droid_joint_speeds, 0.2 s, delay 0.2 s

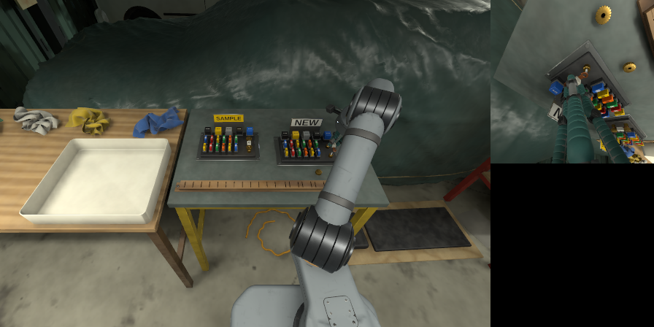R joints -6 35 51 71 5 47 36, 729 -202 83, 37 1 -93, -93 -2 -37, 19. Torso joints 783. Base. Head 0 49. Camera 18 170 754, 66 0 -75, 0 -100 0

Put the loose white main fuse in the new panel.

[0.00, 0.00, 0.00, 0.00, 0.00, 0.00, 0.00, 0.89, 0.000, 0.000, 0.000, 0.00, 0.00, 0.00]
